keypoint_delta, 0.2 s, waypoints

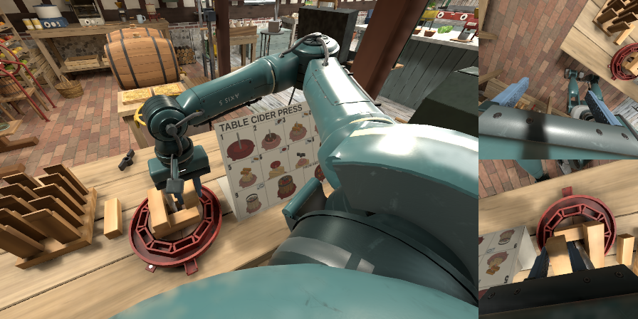R -120 367 270, 1 100 0, -90 1 -44, 34. L -471 62 -131, 0 100 0, 70 0 72, 110. Base. Head -46 43. Camera 528, 0 68 73, 100 0 0

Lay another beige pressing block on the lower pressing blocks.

R501526499468500485529500515 L500500500 B500500500
